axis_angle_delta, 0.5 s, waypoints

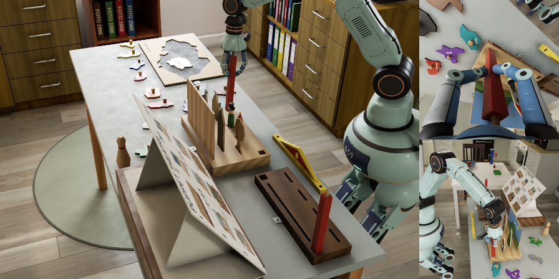R 405 -347 1042, 8 10 -99, -2 100 10, 13, tips 0 -11 143, 16 7 144, -15 6 144. Base. Camera 1045 1132 1878, -29 -76 -58, -94 35 1

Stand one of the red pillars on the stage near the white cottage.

position: 1.3 1.3 -0.8; rotation: -0.71 0.71 0.00 5.8; gripper: 1.4; thumb: 0.0 0.4 -0.2; index: -3.5 -0.6 -2.3; middle: 3.5 -0.6 -2.3
base: 0.0 0.0 0.0
